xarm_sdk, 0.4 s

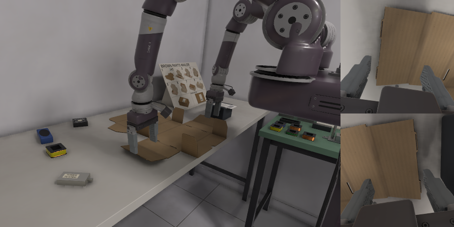R 428 -261 51, 0 10 -99, 0 -99 -10, 84. L 428 228 51, 0 -11 -99, 0 -99 11, 84. Base. Camera -43 719 379, 57 -76 -30, -78 -62 7
right.set_servo_cartesian([428.4, -261.3, 51.0, -174.1, -0.1, 0.2])
right.set_gripper_position(756)
left.set_servo_cartesian([428.0, 228.3, 51.0, 173.7, -0.2, 0.1])
left.set_gripper_position(764)
base.move(0.0, 0.0, 0.0)

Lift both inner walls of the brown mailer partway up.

right.set_servo_cartesian([430.1, -259.3, 22.9, -173.0, -0.1, 0.2])
left.set_servo_cartesian([430.8, 220.9, 22.8, 172.8, -0.2, 0.1])
